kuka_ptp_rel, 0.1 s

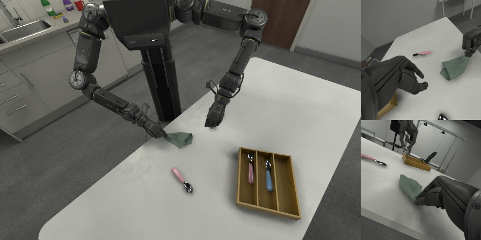R joints 42 27 -84 87 31 -13 42, 456 69 23, -2 48 -88, 71 62 33, 0, tips 12 34 106, 14 45 106, 5 38 53, -8 36 47, -18 35 42. L joints 56 73 -81 104 84 -30 10, 478 280 121, -11 -25 -96, -93 37 1, 4, tips 13 -28 103, 13 -52 104, 5 -36 62, -8 -34 55, -18 -33 49. Torso joints 753. Camera 951 217 714, -64 -8 -76, 0 100 -10

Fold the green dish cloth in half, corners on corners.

R: PTP_REL {A1 0.00, A2 1.12, A3 -0.27, A4 0.63, A5 0.24, A6 0.55, A7 -0.14}
L: PTP_REL {A1 -1.01, A2 -2.05, A3 0.05, A4 -0.69, A5 -4.26, A6 0.51, A7 5.05}
L: GRIP(9.4)
